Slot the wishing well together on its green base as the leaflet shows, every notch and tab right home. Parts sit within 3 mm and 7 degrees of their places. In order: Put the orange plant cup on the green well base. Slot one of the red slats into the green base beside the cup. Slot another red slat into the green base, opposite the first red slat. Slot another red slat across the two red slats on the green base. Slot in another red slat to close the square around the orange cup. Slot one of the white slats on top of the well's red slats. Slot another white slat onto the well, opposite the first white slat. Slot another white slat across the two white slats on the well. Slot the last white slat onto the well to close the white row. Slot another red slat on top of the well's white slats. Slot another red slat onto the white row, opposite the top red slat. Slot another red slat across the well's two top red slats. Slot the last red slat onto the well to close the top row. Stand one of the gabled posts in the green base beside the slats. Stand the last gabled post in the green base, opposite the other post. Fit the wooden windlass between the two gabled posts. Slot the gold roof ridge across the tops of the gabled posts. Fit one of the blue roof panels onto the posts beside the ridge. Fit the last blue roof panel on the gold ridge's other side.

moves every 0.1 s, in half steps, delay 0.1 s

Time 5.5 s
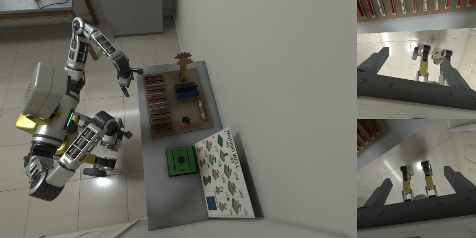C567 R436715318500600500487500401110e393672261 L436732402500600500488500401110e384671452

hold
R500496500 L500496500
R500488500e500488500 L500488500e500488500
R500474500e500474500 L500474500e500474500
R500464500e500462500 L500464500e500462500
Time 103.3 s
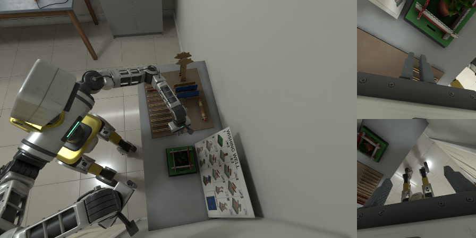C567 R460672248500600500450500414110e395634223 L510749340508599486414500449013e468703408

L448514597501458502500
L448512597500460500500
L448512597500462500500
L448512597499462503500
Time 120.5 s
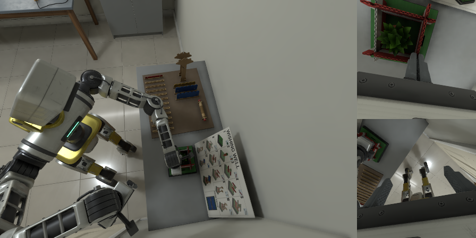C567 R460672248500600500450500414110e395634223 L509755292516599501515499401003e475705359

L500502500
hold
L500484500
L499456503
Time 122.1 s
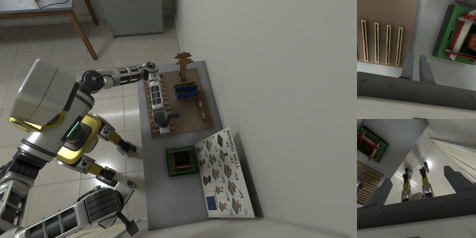C567 R460672248500600500450500414110e395634223 L492748344515599501516499401013e466701413

L465512609
L467512610503498501500
L466510608
L465512609
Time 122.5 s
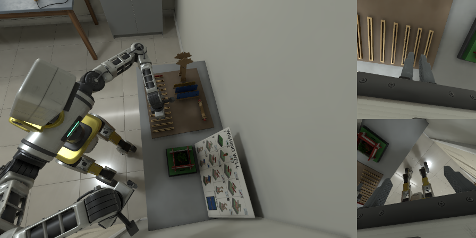C567 R460672248500600500450500414110e395634223 L485751368516599502517499402013e450688433

L465512611e410402544
L465510611500498500500
L467510610
L465512609501498502500
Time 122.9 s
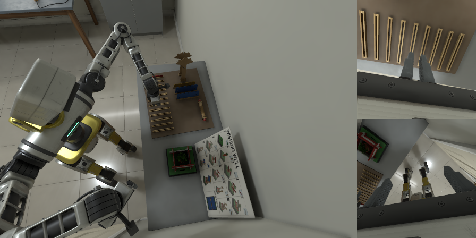C567 R460672248500600500450500414110e395634223 L478753391516599502518499402013e431668443

L466512608
L467510610
L465510611
L465512609500498500500
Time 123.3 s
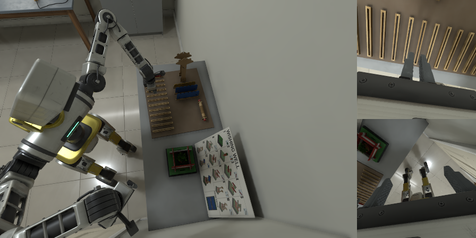C567 R460672248500600500450500414110e395634223 L470756414515599502519499402013e417652443

L466512608e466480494
L467510610e466492499
L467518605502500499500e473508504
L468534598e483526511
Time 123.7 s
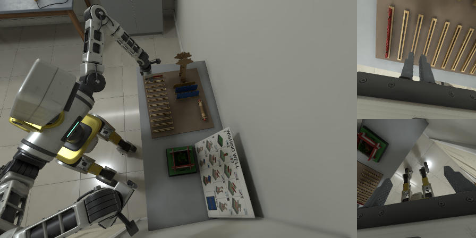C567 R460672248500600500450500414110e395634223 L463758438515599502520499402013e410647441

L476548574e496538515
L487554542501500502500
L496542515
L499520503
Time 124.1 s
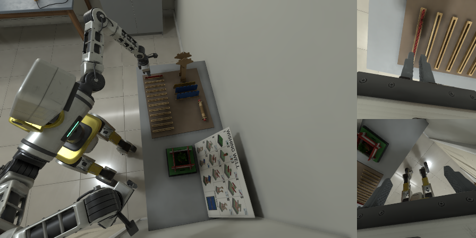C567 R460672249500600500450500414110e395634223 L457767454515599502521499402013e408654444

hold
hold
hold
L500520500
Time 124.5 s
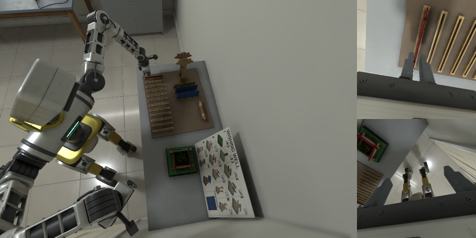C567 R460672248500600500450500414110e395634222 L457770454515599503521500402013e410655444

L499538498502500499500
L501530497
L500510500
L500500500
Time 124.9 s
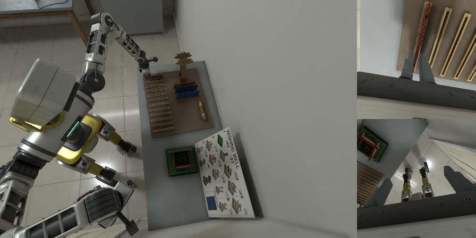C567 R460672248500600500450500414110e395634223 L457775454515599503520500402013e414658445

hold
L500500500500500500487
hold
hold
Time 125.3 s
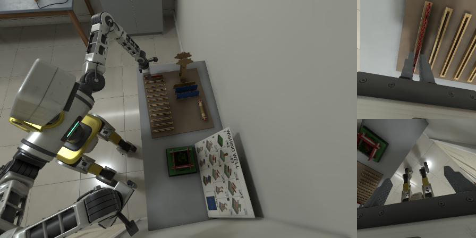C567 R460672248500600500450500414110e395634223 L457775454515599504520500402003e414658445

hold
L500496500
L501472497
L505448487
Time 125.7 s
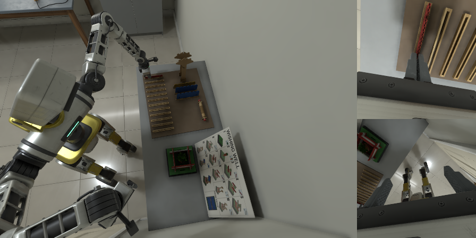C567 R460672248500600500450500414110e395634223 L457774454515599504521500402003e414658445

L516448452
L528462417
L535476398498502501500e521486492
L536482393e518506500
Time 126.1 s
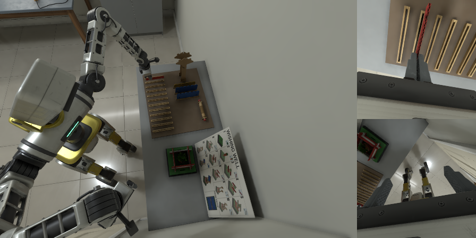C567 R460672248500600500450500414110e395634223 L462764442515599504520501402003e413650442

L538484392
L538484392
L536484393500502500500
L536484393
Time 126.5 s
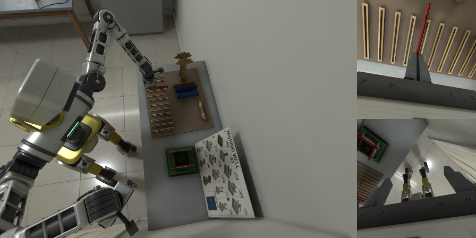C567 R460672248500600500450500414110e395634223 L470761419515599503519500402003e418653443

L536484393
L538484392
L538486392499502498500
L536486393
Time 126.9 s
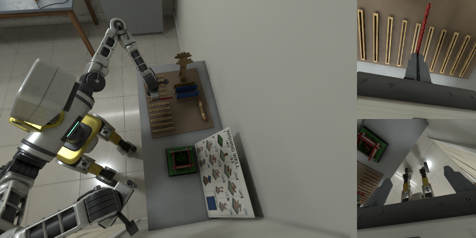C567 R460672248500600500450500414110e395634223 L478757396515599503518500402003e429665443

L536484393500502500500
L536484393
L536484393
L536484393500502500500
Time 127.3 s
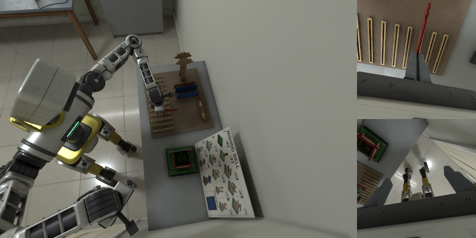C567 R460672248500600500450500414110e395634223 L485754373515599503517500402003e446683437

L536484393e578558419
L536484393e574544410
L538484392499502498500e566538403
L535484391e557534398
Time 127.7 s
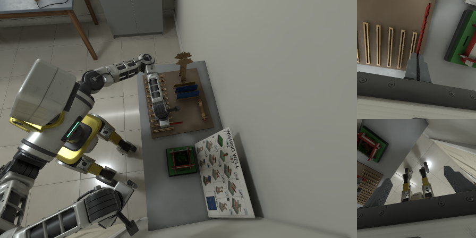C567 R460672248500600499450500414110e395634223 L493750350515599503516500401003e463697420

L536484393
L536484393500502500500
L535486394
L532494402499502498500
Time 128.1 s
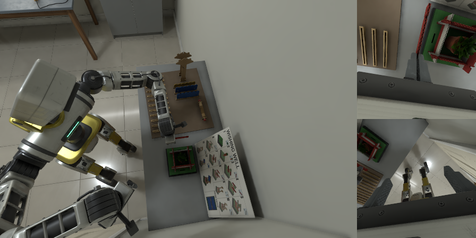C567 R460672248500600499450500414110e395634223 L501747326515599503515501401003e474703397

L523516433
L513534467
L504530489
hold
